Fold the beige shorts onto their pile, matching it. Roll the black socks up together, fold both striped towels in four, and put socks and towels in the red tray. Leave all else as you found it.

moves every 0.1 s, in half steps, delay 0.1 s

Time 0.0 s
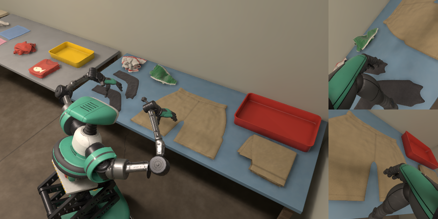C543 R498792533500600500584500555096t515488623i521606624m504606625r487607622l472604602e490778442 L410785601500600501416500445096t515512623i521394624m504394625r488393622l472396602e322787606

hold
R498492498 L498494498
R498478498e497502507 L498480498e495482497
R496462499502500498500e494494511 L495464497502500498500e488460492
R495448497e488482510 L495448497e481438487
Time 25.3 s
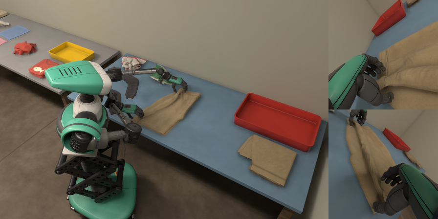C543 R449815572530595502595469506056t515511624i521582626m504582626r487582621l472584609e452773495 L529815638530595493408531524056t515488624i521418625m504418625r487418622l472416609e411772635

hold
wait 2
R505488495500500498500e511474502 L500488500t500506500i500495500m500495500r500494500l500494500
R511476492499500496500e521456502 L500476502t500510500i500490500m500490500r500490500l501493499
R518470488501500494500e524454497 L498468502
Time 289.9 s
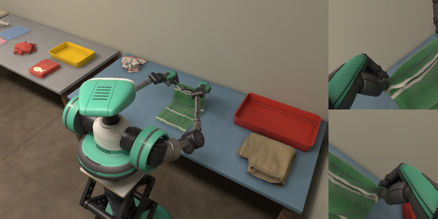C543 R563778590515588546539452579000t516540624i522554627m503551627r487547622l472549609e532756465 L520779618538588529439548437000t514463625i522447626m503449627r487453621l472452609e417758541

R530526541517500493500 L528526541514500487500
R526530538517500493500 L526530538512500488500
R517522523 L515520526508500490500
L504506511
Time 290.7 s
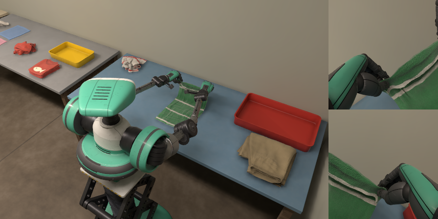C543 R569784600520580557535440572000t516540624i522555627m503551628r487547622l472549609e525749476 L527784628547580538444560443000t514463625i522447626m503449627r487453621l472452609e429750540

hold
hold
hold
hold
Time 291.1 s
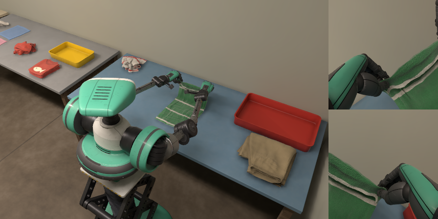C543 R570784600520580557535440572000t516540624i522555627m503551628r487547622l472549609e525749476 L527784628547580538444560443000t514463625i522447626m503449627r487453621l472452609e429750540

hold
hold
R486498480493500503500 L486500482493500507500
R470498461483500507500 L473498464486500513500
R462498448480500510500e538540442 L463496454485498517500
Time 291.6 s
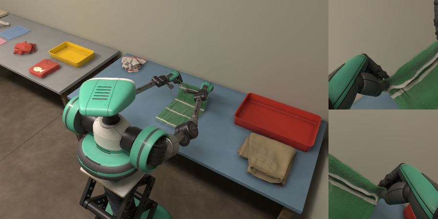C543 R568784598519582554536443574000t516540624i522555627m503551628r487547622l472549609e526751474 L525785626545582535443557441000t514463625i522447626m503449627r487454621l472452609e428751540

R460496451480500512500e532524455 L464496452483500517500e447528508
R464500452478500512500 L465500454483500517500e455516509
R465504454476500513500 L466504458481500518500e461510509
R467502455476500511500 L469502457481500516500
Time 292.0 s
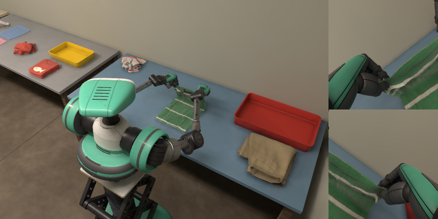C543 R560784588513590542540457581000t516540624i522554627m503551627r487547622l472549609e532758464 L518784616534590526437543435000t514463625i522447626m503449627r487454621l472452609e417759541

R467506453476500511500 L469504457481500518500
R469504457478500510500 L472504459483500517500
R471508457478500512500 L472508459481500518500
R472518460476500513500 L472518460481500518500
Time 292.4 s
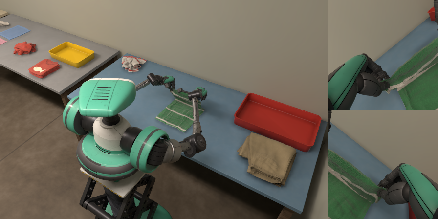C543 R553785578506596528543472586000t516540624i522554627m503551627r487547622l472549609e535759460 L512786608524596515433527431000t514463625i522447626m503449627r487454621l472452609e412760542

R474526460476500513500 L474526460481500518500t507454473
R474536462476500511500 L474536462481500518500
R476540462478500510500 L474540462481500518500
R475542464478498510500 L475544464481500518500
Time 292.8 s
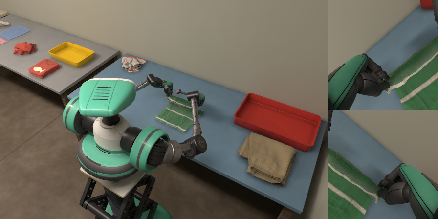C543 R548791570498599512544490589000t516540624i522554627m503551627r487547622l472549609e535760458 L506791599512599502431510428000t514463625i522448626m503449627r487454621l472452609e409761541

R477542464476498513500 L477544464481502518500
R475544466476500513500 L477544466483502517500
R477542466478500510500 L477542466483500517500
R477542466479500508500 L477542466483500516500
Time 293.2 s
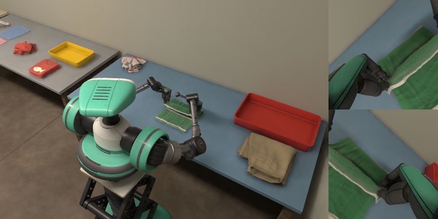C543 R543800562490599497544507590000t516540624i522554627m504551627r487547622l472549609e535762458 L501800592500600490431493428000t514463625i522448626m503450627r487454621l472452609e409763540

R480540469481500508500 L480538469485500515500
R486526480489500506500 L486526480
hold
hold
